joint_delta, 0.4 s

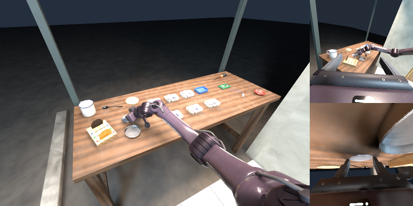R joints 50 18 -31 47 -39 -21 34, 778 -147 15, 66 38 -64, -50 87 0, 67. L joints -15 65 39 104 -57 50 -117, 477 331 321, 46 -88 -7, -87 -47 13, 110. Torso joints 671. Camera 134 -35 597, 72 -34 -60, -42 -91 0

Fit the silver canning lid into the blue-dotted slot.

R510517488547474471493496 L499499502501499500500500
